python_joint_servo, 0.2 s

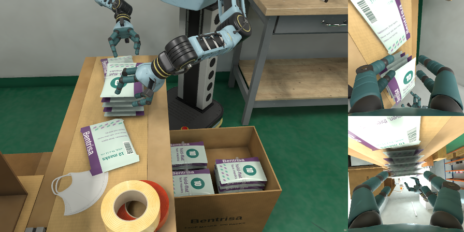R joints 43 46 -76 129 9 -39 -37, 435 34 857, 58 70 -41, -74 66 7, 70, tips 19 -43 131, 19 43 131, -19 43 131, -19 -43 131. L joints 55 42 -31 60 89 -79 127, 642 294 893, 36 -62 -70, 44 -55 71, 47, tips 19 32 131, 19 -32 131, -19 -32 131, -19 31 131. Torso joints 611. Camera 1047 828 1397, -56 -49 -67, -66 75 1
right.servo_j([0.752, 0.802, -1.327, 2.255, 0.152, -0.672, -0.639])
right.gripper.move(0.070)
right.move_thumb(0.019, -0.043, 0.131)
right.move_index(0.019, 0.043, 0.131)
right.move_middle(-0.019, 0.043, 0.131)
right.move_ring(-0.019, -0.043, 0.131)
left.servo_j([0.969, 0.725, -0.540, 1.042, 1.554, -1.381, 2.214])
left.gripper.move(0.047)
left.move_thumb(0.019, 0.032, 0.131)
left.move_index(0.019, -0.032, 0.131)
left.move_middle(-0.019, -0.032, 0.131)
left.move_ring(-0.019, 0.031, 0.131)
torso.move(0.611)

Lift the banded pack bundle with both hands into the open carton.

right.servo_j([0.655, 0.720, -1.327, 2.197, -0.034, -0.736, -0.602])
right.move_index(0.019, 0.043, 0.132)
right.move_middle(-0.019, 0.043, 0.132)
right.move_ring(-0.019, -0.043, 0.132)
left.servo_j([1.207, 0.516, -0.659, 0.642, 1.448, -1.468, 2.188])
left.move_index(0.019, -0.031, 0.132)
left.move_middle(-0.019, -0.031, 0.132)
left.move_ring(-0.019, 0.032, 0.132)
